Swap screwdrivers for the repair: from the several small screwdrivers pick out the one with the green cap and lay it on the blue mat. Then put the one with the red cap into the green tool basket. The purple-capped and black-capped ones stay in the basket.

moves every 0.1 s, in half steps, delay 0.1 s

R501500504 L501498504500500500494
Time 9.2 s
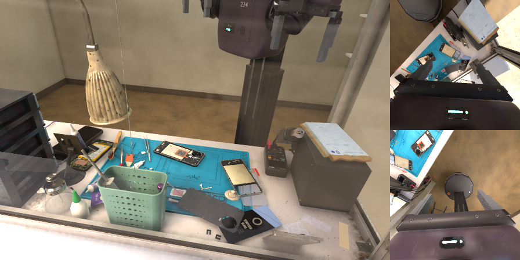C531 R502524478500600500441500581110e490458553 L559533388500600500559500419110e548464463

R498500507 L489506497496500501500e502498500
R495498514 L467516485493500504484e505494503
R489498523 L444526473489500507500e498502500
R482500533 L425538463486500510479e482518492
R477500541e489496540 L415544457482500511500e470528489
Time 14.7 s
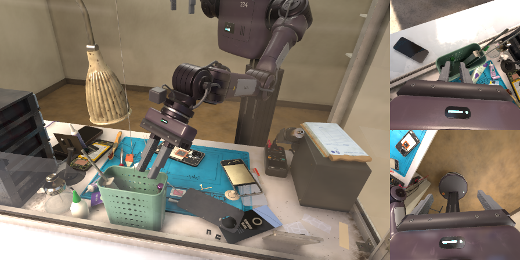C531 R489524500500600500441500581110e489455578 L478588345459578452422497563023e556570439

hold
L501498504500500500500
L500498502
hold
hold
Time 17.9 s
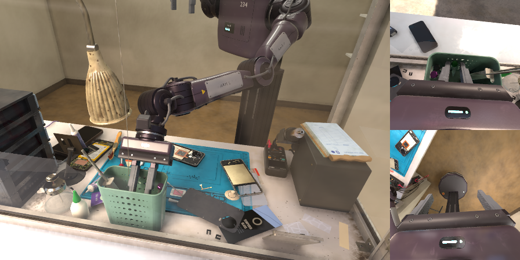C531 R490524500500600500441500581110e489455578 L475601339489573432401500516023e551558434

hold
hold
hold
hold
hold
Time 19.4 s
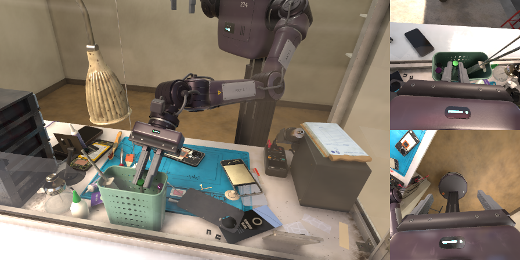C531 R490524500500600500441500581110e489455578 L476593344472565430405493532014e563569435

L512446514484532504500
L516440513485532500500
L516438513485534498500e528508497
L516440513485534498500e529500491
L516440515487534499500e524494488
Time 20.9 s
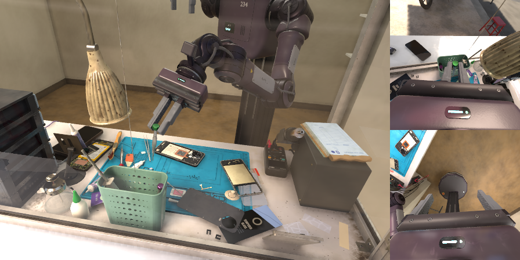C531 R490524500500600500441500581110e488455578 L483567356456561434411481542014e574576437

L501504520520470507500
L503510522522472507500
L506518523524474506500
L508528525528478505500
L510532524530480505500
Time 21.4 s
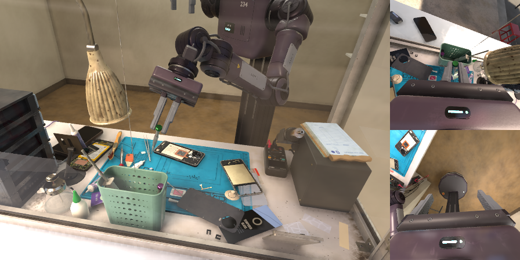C531 R490524500500600500441500581110e488455578 L484571362469573439406469511014e568574438

L513536526530482505500
L513540528533482506500
L513540528533484506500
L511538526532484504500
L511538526532482504500
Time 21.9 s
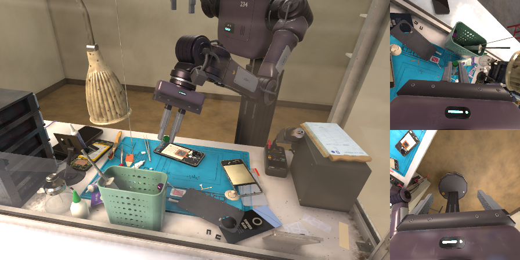C531 R490524500500600500441500581110e488455578 L487582368473587459408464485014e561577444

L511536528530484505500
L513538528531484507500
L513536528533482506500
L511536528532484504500
L509536527532484504500
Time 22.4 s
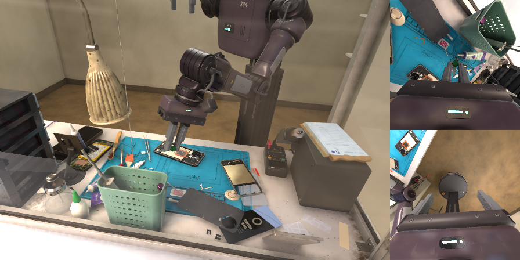C531 R490524500500600500441500581110e488455578 L489592375473594481414467461014e555577451

L509536527532484504500
L511534528533482506500
L511534528533482506500
L511534526532484504500
L511534526530484505500
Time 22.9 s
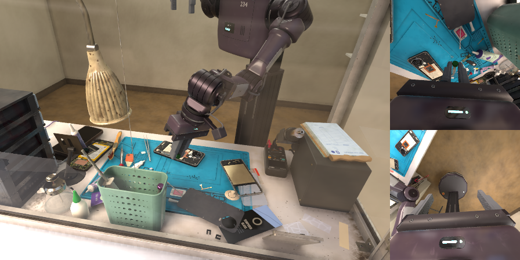C531 R490524500500600500441500581110e488455578 L492604382468594509424481437014e551576455

L509532527531484507500
L509532527530484505500
L508528523528486503500
L507520519521490503500
L505510513513492503500
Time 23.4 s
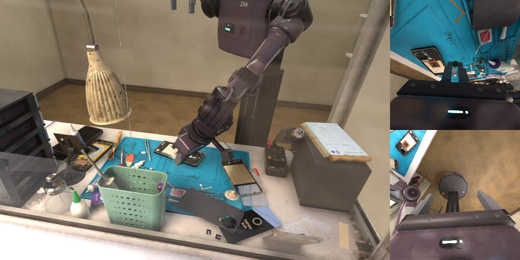C531 R490524500500600500441500581110e488455578 L494613389461587530435497424014e548575457

L504504507506496500500
hold
hold
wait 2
L500498500
L502498500500500502500
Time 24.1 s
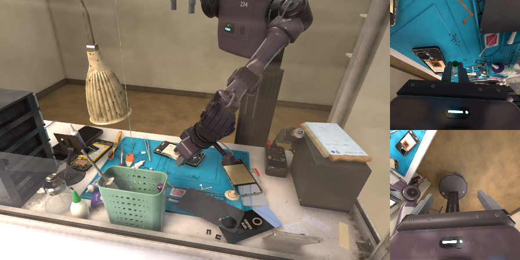C531 R490524500500600500441500581110e488455578 L495614390460586533437500422014e547575457

hold
hold
hold
L500510502
L499520502
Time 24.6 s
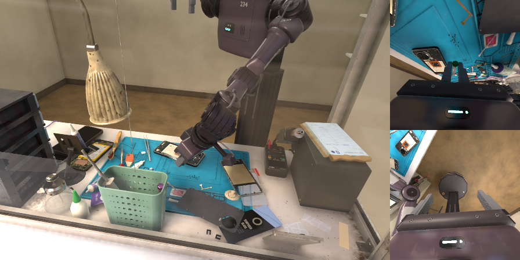C531 R490524500500600500441500581110e488455578 L495615389459585533437500422014e547575457

L501522504
L501520504
L501520504
L500516502500500500512
L500508502
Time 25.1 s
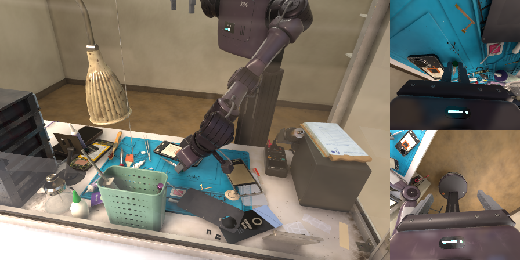C531 R490524500500600500441500581110e488455578 L495621390459585533437500422014e548575457

hold
hold
hold
hold
hold
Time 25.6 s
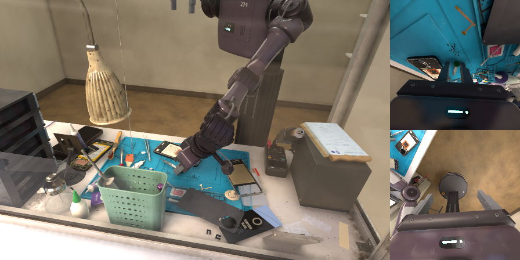C531 R490524501500600500441500581110e488455578 L495622390459585533437500422026e548575457

hold
L502478500
L500456498498502499500
L482454502489510497500
L463468507483520496495
L451480510480524495500
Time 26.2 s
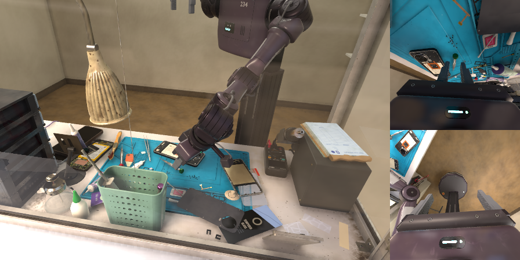C531 R490524500500600500441500581110e488455578 L493615389462587531434498425026e547575456

L447488511478526493500
L445492510476526496500
L444494508476524496500
L447494509476524496500
L446494507476526496500
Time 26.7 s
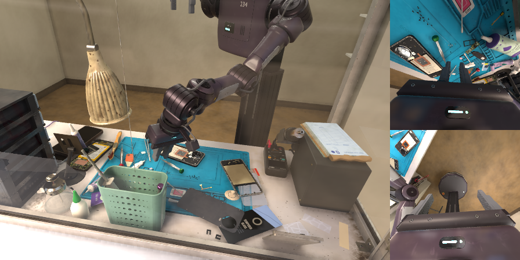C531 R489524500500600500441500581110e488455578 L478612391473594520418489444021e545571454

L446496505478526495500
L446496505476524496500
L448494505477524498500
L452494506481522497500
L466494502485516498500
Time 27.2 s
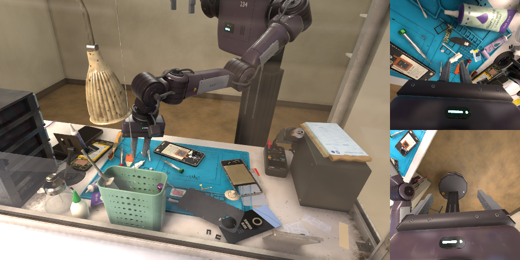C531 R489524501500600500441500581110e488455578 L462611393481598504406483469021e541565450

L478496503490510500500
L490498502
L499498502498502500500
hold
hold
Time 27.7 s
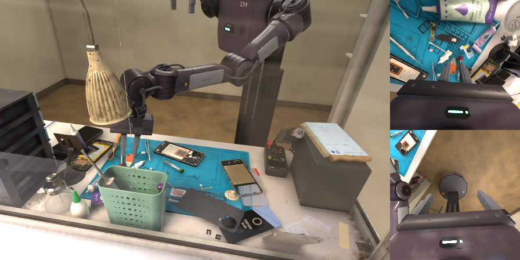C531 R489524501500600500441500581110e488455578 L456611393483598498404483479021e539561449

R500502502
R500506502e501508496 L503496503e492500502
R502512501e501516496 Le492508502
R502518501e501522496 Le493512498
R502526501e501526496 Le495514495
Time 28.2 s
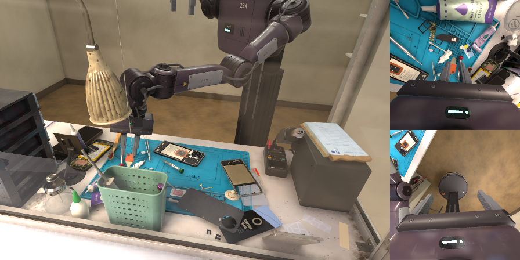C531 R489526501500600500441500581110e489457578 L456611393483598498404482479021e538562450

R502532501e499532496 L502496501e493520496
R502534501e499538496 Le493522496
R500536502e499540496 Le492524494
R500536502e499540496 Le492522494
R502538501e499540496 Le492522494
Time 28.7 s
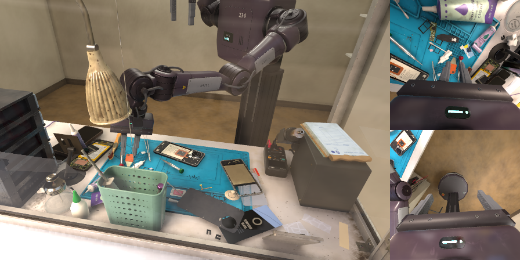C531 R489534500500600500441500581110e488466578 L457611393483598498404482479021e537570449

R502536501e501538496 Le492522494
R502534501e501536496 Le492518494
R502530501e499532496 L502498501e494514493
R503524503e499526496 Le494510493
R503518503e499520496 L502500501e495506495
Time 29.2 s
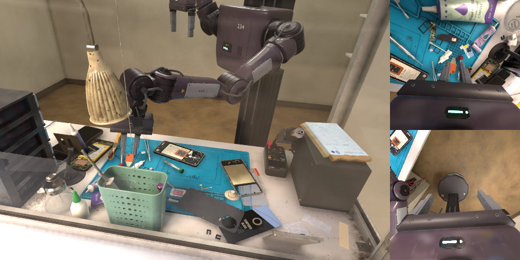C531 R489545500500600500441500581110e489476578 L456611393483598498404482479021e536577448

R502512501e499514496 Le495502497
hold
hold
hold
hold
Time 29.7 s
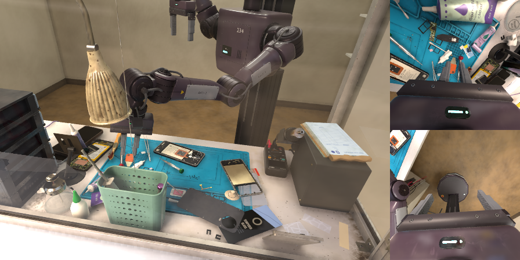C531 R489548500500600500441500581110e489479578 L456611393483598498404482479021e536579448

L490512494
R500500502 L480524486
L478528487
L481528490
L488526495
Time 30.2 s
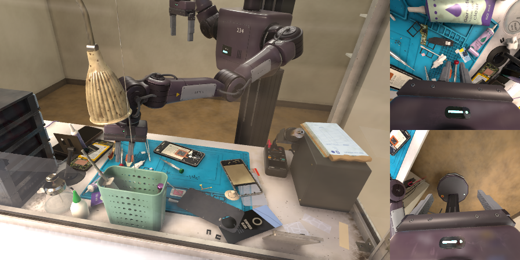C531 R489548500500600500441500581110e489479578 L452616390483599498404483479021e534574446

L496522499
L499520502
L500518502
L501510504
L503504503
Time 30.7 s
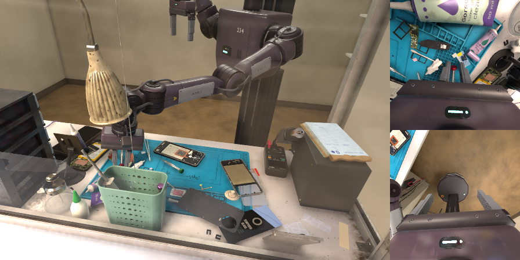C531 R489548501500600500441500581110e489479578 L450622389483598498404483479021e533569445

hold
L503504503500500500479
hold
hold
hold
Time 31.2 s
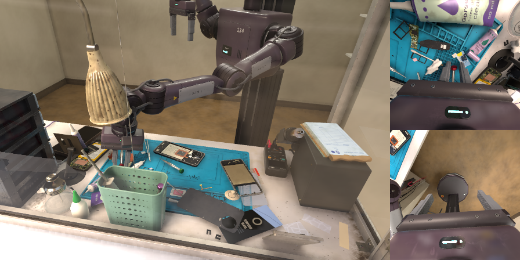C531 R489548501500600500441500581110e489479578 L450622389483599498404483479015e532568445

L503504503
hold
hold
hold
L505478505
L510456506499502502500
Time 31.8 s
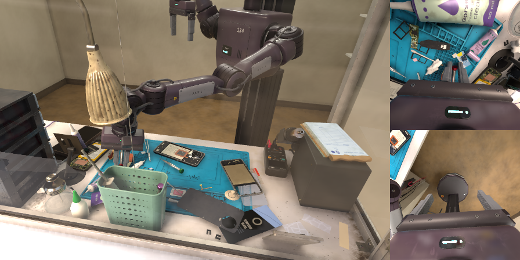C531 R489548501500600500441500581110e489479578 L450622389483598498404482479014e533569445

L516448500499512511500
L525456492497522519500
L527464485496524524500
L525472483494526526500
L523474484494526526500
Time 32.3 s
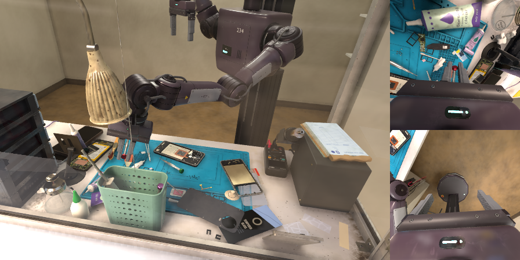C531 R489548501500600500441500581110e489479578 L454612388472596498404472490014e536580448

L523474484494526526500
L523472486494526526500
L525472485494526524500
L525472483492526525500
L524468480489524521500
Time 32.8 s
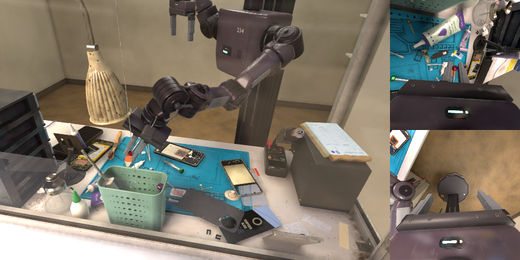C531 R489548500500600500441500581110e489479578 L461604382447585503417447518014e537585453

L522462472481520513500
L522454464471514507500
L521454460466508502500
L519456460465506499500
L519458460464504497500
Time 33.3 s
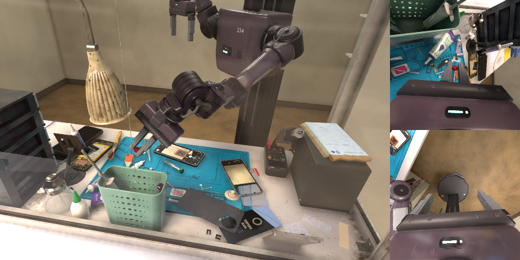C531 R489548500500600500441500581110e489479578 L467593373438578495428446544014e537583451

L517456461462504497500
L515456461463506499500
L516454459463504499500
L517454461463504499500e534502463
L515452461464502503500
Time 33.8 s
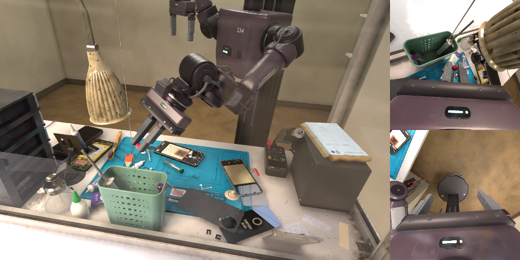C531 R489548500500600500441500581110e489479578 L471582362439574471429467563014e543585444

L511450462468500512500
L507448463469496518500
L504448466470494522500e546516476
L502448468473494525500e548516476
L503452470476494527500e539514484
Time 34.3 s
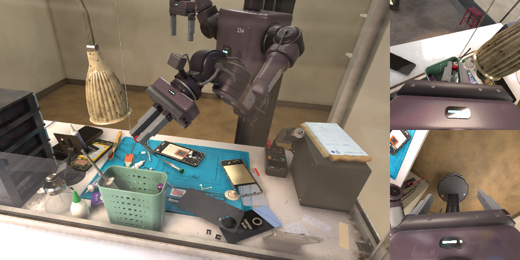C531 R489548500500600500441500581110e489479578 L473568350433554449431480569014e553588437

L502456475477494524500e531514492
L502464483482496519500
L503476489488496511500
L503486495493498506500
L500494502
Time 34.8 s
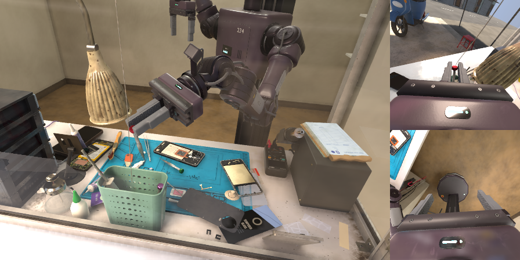C531 R489548500500600500441500581110e489479578 L474558344428530438431480570014e561591434

hold
hold
hold
hold
hold
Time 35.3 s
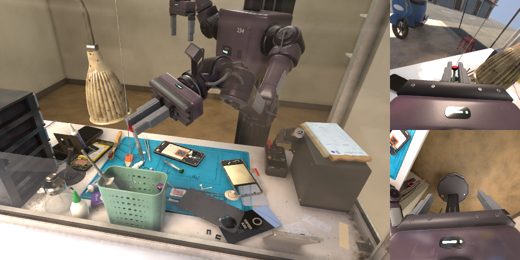C531 R489548500500600500441500581110e489479578 L474558343428529437431480570014e561591434

L499498504
hold
hold
hold
hold
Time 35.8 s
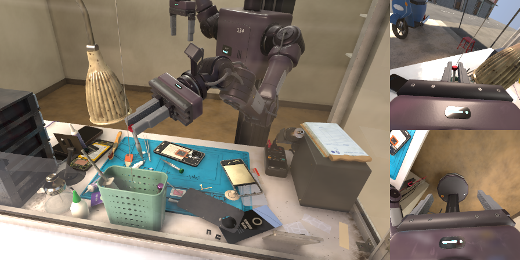C531 R489548500500600500441500581110e489479578 L474558344428529438431480570014e561591434

hold
hold
hold
R501498504
R501494504e497494497 L501498504e500496502
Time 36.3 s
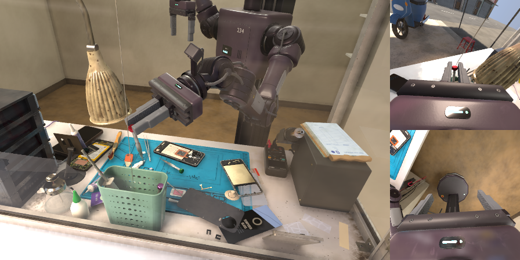C531 R489548500500600500441500581110e489479578 L474558344428529438431480570014e561591434

R501486504e497488497 Le503492503
R501480504e499480496 L501498504e505488505
R500474502e499474496 Le507484504
R500468502e499470494 Le510480506
R501464504e497466495 Le512478507
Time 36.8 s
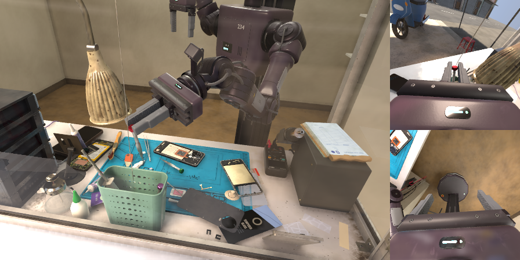C531 R489543500500600500441500581110e489475578 L474558344428529438432480570014e562589436

R501462504e497462497 Le512474507
R501462504e499460496 Le510474508
R501460504e499462496 Le510474508
R500462502e499462494 Le510474508
R500464502e499464494 Le508474506
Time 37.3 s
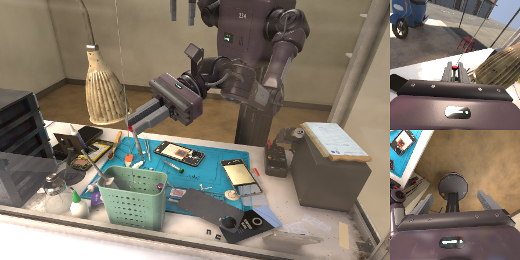C531 R490533500500600500441500581110e489464578 L474558344428529438431480570014e566583438

R501468504e497470497 Le506476507
R501474504e497474497 L501496504e503480505
R501480504e499480496 L501496504e503484503
R501486504e499488496 Le500488500
Re499494496
